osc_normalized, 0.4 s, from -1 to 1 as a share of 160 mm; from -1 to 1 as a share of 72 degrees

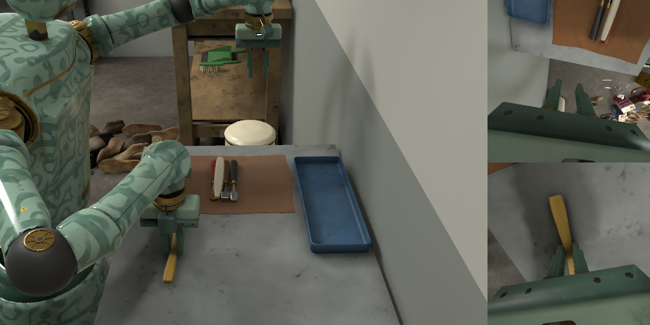R 415 -238 18, 0 0 -100, 100 0 0, 16. L 587 207 218, 0 -1 -100, -100 -1 0, 27. Base. Camera 568 -981 704, -1 84 -54, 100 2 0

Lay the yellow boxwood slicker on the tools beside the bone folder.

[0.062, 0.150, 0.340, 0.000, 0.000, 0.000, 0.99, 0.000, 0.000, 0.000, 0.000, 0.000, 0.000, 0.51, 0.000, 0.000, 0.000]
